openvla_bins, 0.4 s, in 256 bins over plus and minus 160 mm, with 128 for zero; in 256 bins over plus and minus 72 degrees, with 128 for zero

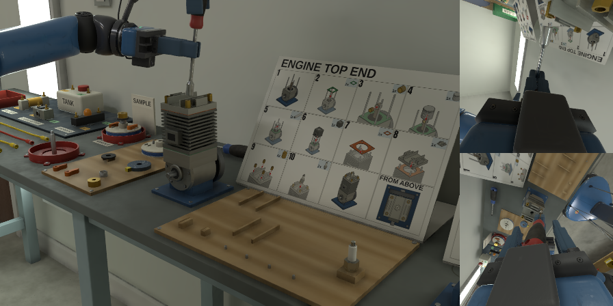R -57 -270 936, 2 93 38, -11 38 -92, 65. L -70 -193 960, 96 19 -21, 26 -27 93, 6. Base. Camera 415, 0 -95 -31

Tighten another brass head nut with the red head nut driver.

129 128 127 122 48 99 177 128 128 128 128 128 128 0 128 128 128
